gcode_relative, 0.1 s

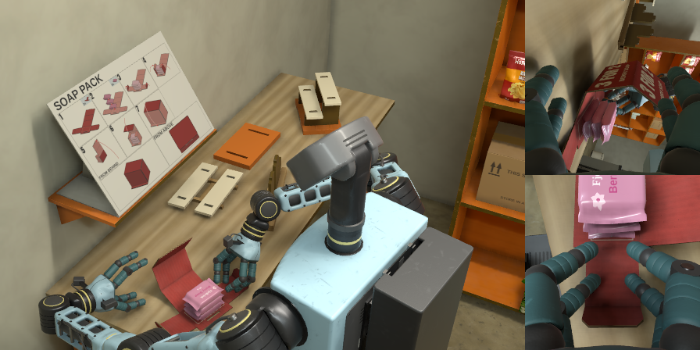R 415 -67 831, 5 62 -79, 100 -8 0, 25, tips 19 -21 131, 19 21 131, -19 21 131, -19 -21 131. L 568 97 874, -8 -97 -24, 4 -24 97, 103, tips 19 60 132, 19 -59 133, -19 -58 133, -19 58 133. Base. Camera -372 733 2021, 51 -61 -60, -77 -64 -1

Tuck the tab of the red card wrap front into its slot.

T1 G91 G1 X-0.3 Y-0.4 Z-0.3 A0.0 B0.0 C0.0 S25.6
T2 G91 G1 X-0.6 Y-10.9 Z0.1 A0.0 B0.0 C0.0 S102.4
T2 M100 (thumb) 0.0 -3.5 1.5
T2 M100 (index) 0.0 6.1 1.6
T2 M100 (middle) 0.0 5.4 1.6
T2 M100 (ring) 0.0 -6.1 1.6
